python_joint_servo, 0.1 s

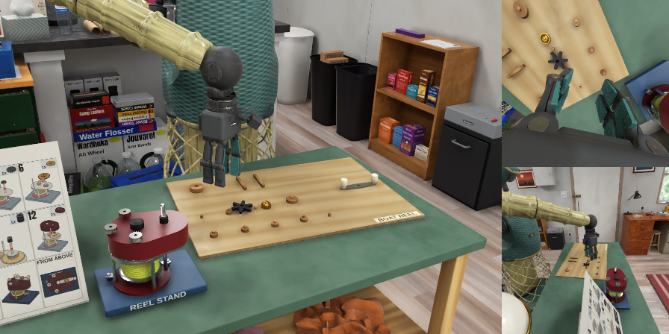R joints 115 21 61 99 -68 -69 8, 733 24 142, 0 0 -100, 86 -50 1, 52. Torso joints 551. Camera 1755 49 631, -91 3 -42, 3 100 2
arm.servo_j([2.013, 0.369, 1.062, 1.723, -1.194, -1.201, 0.136])
arm.gripper.move(0.052)
torso.move(0.551)

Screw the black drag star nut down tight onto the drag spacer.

arm.servo_j([1.969, 0.354, 1.087, 1.791, -1.260, -1.180, -0.132])
arm.gripper.move(0.055)
